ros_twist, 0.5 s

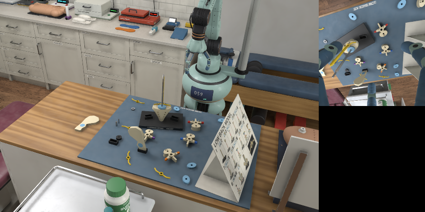R 431 0 367, 0 -3 -100, 70 71 -2, 114, tips 0 -66 147, 56 32 147, -56 32 147. Base. Camera 1759 276 1054, -78 -26 -57, -34 94 3

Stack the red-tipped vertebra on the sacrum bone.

twist: {linear: {x: 0.000, y: 0.000, z: 0.000}, angular: {x: 0.00, y: 0.00, z: 0.00}}
gripper: {position: 0.114}
thumb: {thumb_x: 0.000, thumb_y: 0.000, thumb_z: 0.000}
index: {index_x: 0.000, index_y: 0.000, index_z: 0.000}
middle: {middle_x: 0.000, middle_y: 0.000, middle_z: 0.000}
cmd_vel: {linear: {x: 0.002, y: 0.124}, angular: {z: 0.011}}
